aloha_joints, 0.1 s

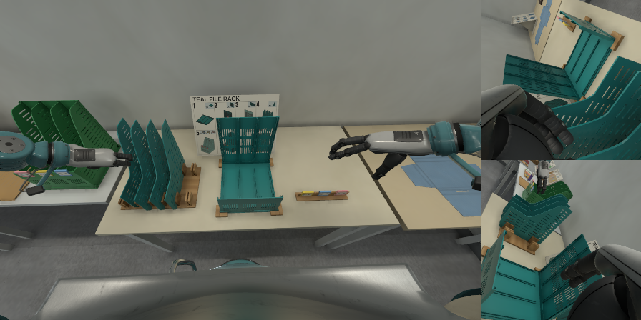R joints -5 60 25 127 99 -78 -34, 348 -309 340, 10 15 -98, 48 86 18, 96, tips 15 -12 123, 21 106 124, 4 106 125. L joints 103 84 -121 102 131 -35 -104, 448 385 243, 47 3 -88, -13 99 -3, 19, tips 15 -30 125, 21 -64 126, 4 -64 126. Torso joints 382. Base. Camera 118 -3 681, 60 -2 -80, -4 -100 0
[1.799, 1.469, -2.120, 1.779, 2.287, -0.604, -1.813, 0.19, 0.015, -0.030, 0.125, 0.021, -0.064, 0.126, 0.004, -0.064, 0.126, -0.094, 1.053, 0.442, 2.210, 1.734, -1.358, -0.593, 1.00, 0.015, -0.012, 0.123, 0.021, 0.106, 0.124, 0.004, 0.106, 0.125, 0.382, 0.000, 0.000, 0.000]

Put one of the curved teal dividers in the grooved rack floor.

[1.720, 1.380, -2.060, 1.536, 2.492, -0.761, -2.144, 0.19, 0.015, -0.030, 0.125, 0.021, -0.064, 0.126, 0.004, -0.064, 0.126, -0.093, 1.054, 0.439, 2.208, 1.734, -1.357, -0.594, 1.00, 0.015, -0.012, 0.123, 0.021, 0.106, 0.124, 0.004, 0.106, 0.125, 0.382, 0.000, 0.000, 0.000]
